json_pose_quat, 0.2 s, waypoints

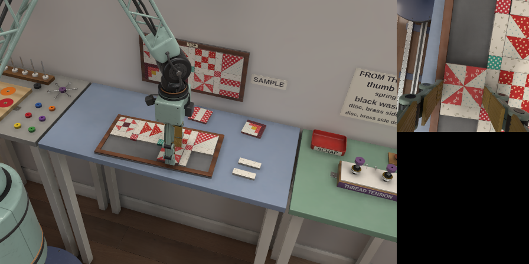R 400 -475 43, 0 0 -100, 100 6 0, 75. Base. Camera -482 -810 972, 72 20 -67, 30 -95 3
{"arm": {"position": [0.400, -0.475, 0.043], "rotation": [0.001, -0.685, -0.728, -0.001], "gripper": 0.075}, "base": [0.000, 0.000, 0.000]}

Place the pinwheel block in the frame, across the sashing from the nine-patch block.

{"arm": {"position": [0.401, -0.475, 0.042], "rotation": [0.000, -0.686, -0.727, -0.002], "gripper": 0.090}}
